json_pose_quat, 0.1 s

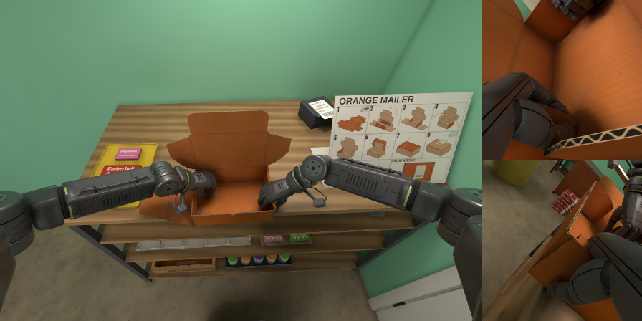R 454 -117 22, 0 4 -100, -4 100 4, 5, tips 14 36 104, 17 52 104, 3 54 102, -10 54 101, -24 70 92. L 524 82 16, 17 0 -98, -43 90 -7, 0, tips 12 -33 103, 17 -44 104, 2 -41 104, -11 -40 102, -23 -40 92. Base. Head -3 49. Camera 130 -4 631, 65 -3 -76, -5 -100 0
{"right": {"position": [0.454, -0.117, 0.022], "rotation": [0.001, 0.019, -1.000, -0.021], "gripper": 0.005, "thumb": [0.014, 0.036, 0.104], "index": [0.017, 0.052, 0.104], "middle": [0.003, 0.054, 0.102], "ring": [-0.010, 0.054, 0.101], "little": [-0.024, 0.070, 0.092]}, "left": {"position": [0.524, 0.082, 0.016], "rotation": [0.085, -0.225, 0.970, -0.018], "gripper": 0.000, "thumb": [0.012, -0.033, 0.103], "index": [0.017, -0.044, 0.104], "middle": [0.002, -0.041, 0.104], "ring": [-0.011, -0.040, 0.102], "little": [-0.023, -0.040, 0.092]}, "base": [0.000, 0.000, 0.000], "head": [-0.052, 0.861]}

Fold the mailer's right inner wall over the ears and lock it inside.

{"right": {"position": [0.454, -0.116, 0.017], "rotation": [0.001, 0.019, -0.999, -0.033], "gripper": 0.000, "thumb": [0.017, 0.063, 0.089], "index": [0.017, 0.047, 0.102], "middle": [0.003, 0.055, 0.102], "little": [-0.023, 0.070, 0.092]}, "left": {"position": [0.523, 0.081, 0.009], "rotation": [0.083, -0.225, 0.971, -0.018], "thumb": [0.016, -0.062, 0.088], "index": [0.016, -0.024, 0.093], "middle": [0.004, -0.032, 0.099], "ring": [-0.011, -0.038, 0.101]}}
